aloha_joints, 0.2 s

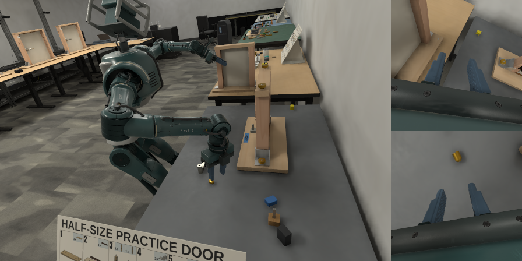R joints 57 86 -74 99 94 -80 -111, 347 -470 828, -12 11 -99, 85 53 -4, 40. L joints 106 78 -104 125 51 -51 57, 524 305 1031, 82 -8 -57, -10 -100 1, 39. Torso joints 356. Base. Camera 310 -1136 1378, -2 88 -48, 99 -6 -14
[1.849, 1.353, -1.809, 2.177, 0.882, -0.897, 1.000, 0.36, 1.003, 1.509, -1.283, 1.723, 1.633, -1.391, -1.933, 0.36, 0.356, 0.000, 0.000, 0.000]

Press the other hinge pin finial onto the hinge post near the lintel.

[1.849, 1.353, -1.808, 2.177, 0.882, -0.898, 1.000, 0.36, 0.971, 1.497, -1.291, 1.720, 1.756, -1.384, -1.981, 0.36, 0.356, 0.000, 0.000, 0.000]
